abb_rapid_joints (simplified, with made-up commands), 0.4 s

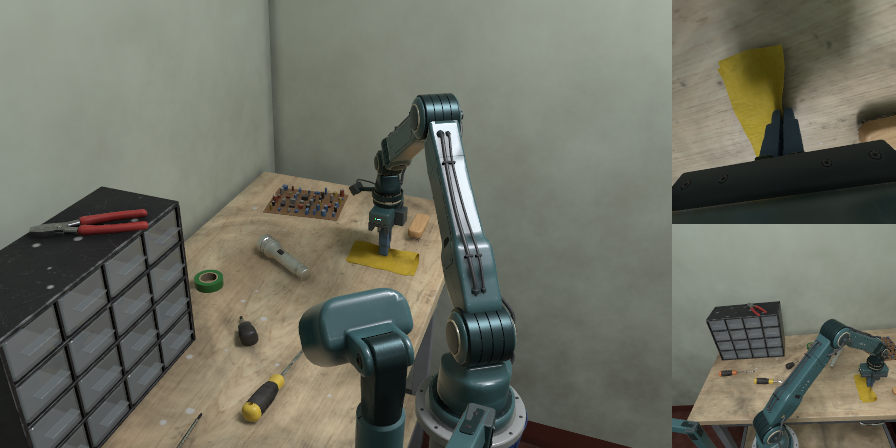R joints 58 42 90 0 47 -55, 275 -438 21, 0 0 -100, -4 -100 0, 2. Camera -58 804 804, 30 -82 -49, -94 -35 1
MoveAbsJ [57.9,42.4,90.4,-0.1,47.4,-55.3], v10, fine, tool0;
g_MoveTo 2.2;

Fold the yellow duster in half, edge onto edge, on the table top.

MoveAbsJ [58.1,42.7,90.0,-0.1,47.5,-55.5], v10, fine, tool0;
g_MoveTo 32.2;
